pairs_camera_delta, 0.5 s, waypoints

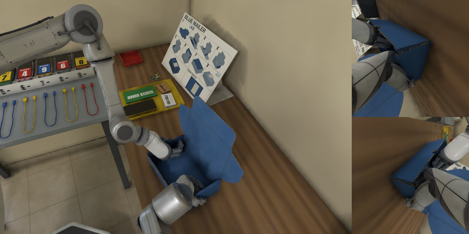R 82 268 793, 70 42 57, -43 -39 81, 14, tips 16 35 133, 24 65 135, 7 65 134, -11 71 131. L -6 106 920, 57 -14 81, -56 -78 26, 7, tips 17 -40 133, 25 -65 135, 7 -62 135, -11 -60 131. Base. Camera 795, -1 -68 -74

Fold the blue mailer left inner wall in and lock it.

R: position x=+3 y=+11 z=+10 rotation rx=+1.0 ry=+2.2 rz=-1.1 grip=-14 thumb thumb_x=+0 thumb_y=+6 thumb_z=-1 index index_x=+0 index_y=-2 index_z=+0 middle middle_x=+0 middle_y=+0 middle_z=+0 ring ring_x=+0 ring_y=+1 ring_z=+1 | L: position x=+4 y=+9 z=+12 rotation rx=+3.6 ry=-1.5 rz=+1.3 grip=-7 thumb thumb_x=+0 thumb_y=-7 thumb_z=-2 index index_x=+0 index_y=+4 index_z=-1 middle middle_x=+0 middle_y=+2 middle_z=-1 ring ring_x=+0 ring_y=-1 ring_z=+0 | base forward=+0 left=+0 turn_left=+0.0
